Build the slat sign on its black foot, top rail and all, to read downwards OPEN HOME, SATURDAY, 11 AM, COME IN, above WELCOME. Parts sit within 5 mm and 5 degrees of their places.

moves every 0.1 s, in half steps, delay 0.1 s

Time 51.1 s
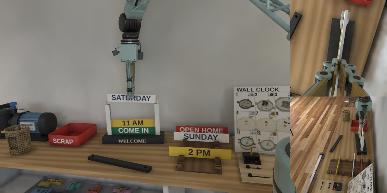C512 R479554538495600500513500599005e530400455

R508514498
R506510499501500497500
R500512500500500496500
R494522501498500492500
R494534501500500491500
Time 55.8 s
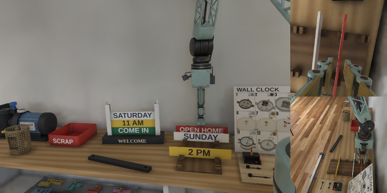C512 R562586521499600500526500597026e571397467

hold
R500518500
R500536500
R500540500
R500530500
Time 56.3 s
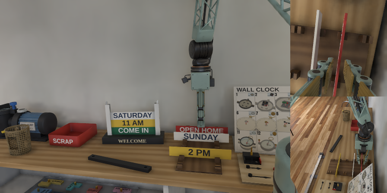C512 R561590521500600500526500597026e570400469

R500518500500500500500
R500510500500500500474
hold
hold
hold
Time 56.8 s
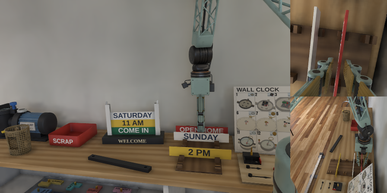C512 R561595521500600500526500597026e570404472

hold
hold
hold
hold
hold
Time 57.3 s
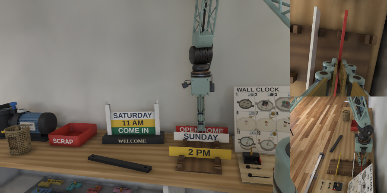C512 R561595521500600500526500597005e570403472

hold
R500496500
R500474500
R497448499
R489422497500498500500
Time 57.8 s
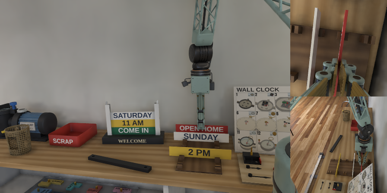C512 R561593521500600500526500597005e570402471

R476410493498496501500
R455404489498496501500
R437406485498496501500
R422414484498496501500
R413422487497496504500
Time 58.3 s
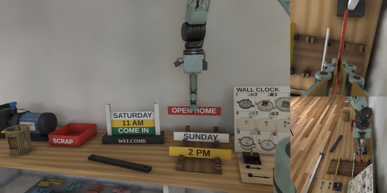C512 R550567519500600501523499597005e567387454

R405432489497496504500
R399438492497494504500
R395446497500494504500
R392454503498496505500
R387462511498496505500
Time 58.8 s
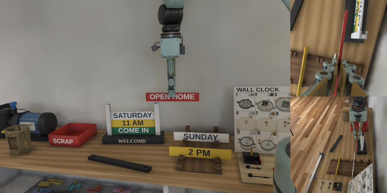C512 R524550516499600501519499598005e556379441

R386470518500494504500
R386482529
R388492542501496506500
R396508556
R405518564501496506500
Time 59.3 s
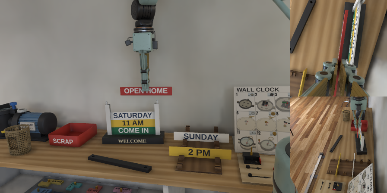C512 R498544523498600500515500599005e542384442

R422526565
R444526556503498505500
R468520541
R484512525
R494506510
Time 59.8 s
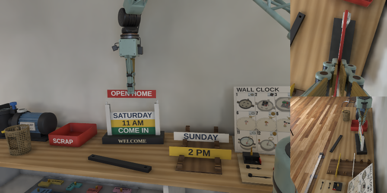C512 R480549537496600499513501599005e531398453

hold
hold
hold
R500516500
R500532500
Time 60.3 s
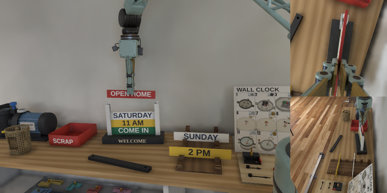C512 R479550538495600501513500599005e531398453

R498534501
R500524500
R504514500
R509512500
R506510499499500498500
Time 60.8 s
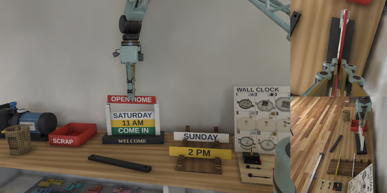C512 R479557539495600501513500599005e530401456

R500514500500500496500
R494524501501500493500
R493530499500500491500
R496534500
R497534499
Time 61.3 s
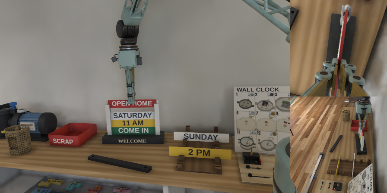C512 R479562538500600500513500599005e527405458

R500526500
R500514500
hold
hold
R500502500500500500520
hold
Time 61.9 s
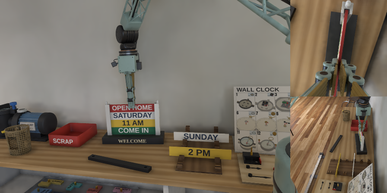C512 R479567539500600500513500599005e525408460

R500500500
hold
hold
hold
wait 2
R500496500
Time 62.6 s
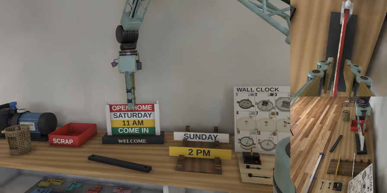C512 R479567539500600500513500599026e525408460

R499474498
R499452494500502500500
R493446467500508500500
R486462434500514500520
R481492410500518500500
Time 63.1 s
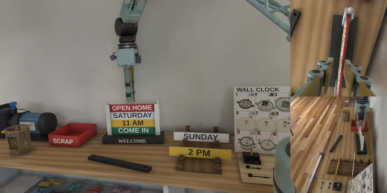C512 R478559536500600500516500599026e527402455

R480520399499516498500
R478542400497514499500
R478550400497514499500
R481554405497512499500
R481560408497512499500
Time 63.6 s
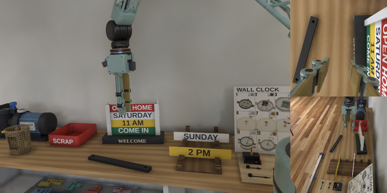C512 R473565510500600501530499595046e521395443

R482568411497512499500
R483572416497510502500
R484578422497510502500
R488584429498510501500
R489584440498510501500
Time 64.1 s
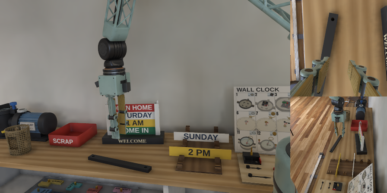C512 R468583486500600501540499592046e510399439

R490580453498508501500
R493560472498506501500
R496536484
R501514493
hold
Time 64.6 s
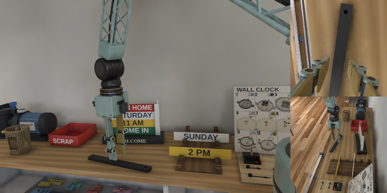C512 R466601475500600501546499589046e499409441

hold
hold
hold
R498516501
R498530501
